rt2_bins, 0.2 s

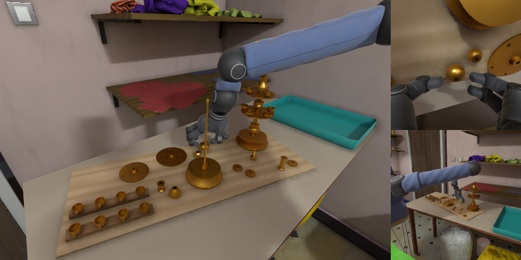R 823 -270 42, 45 -6 -89, 37 92 12, 50, tips 0 -37 160, 15 36 162, -15 35 162. Camera 282 136 478, 73 -48 -49, -55 -84 2

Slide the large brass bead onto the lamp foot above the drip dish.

0 128 128 115 128 128 128 171 128 128 128 128 128 128 128 128 128
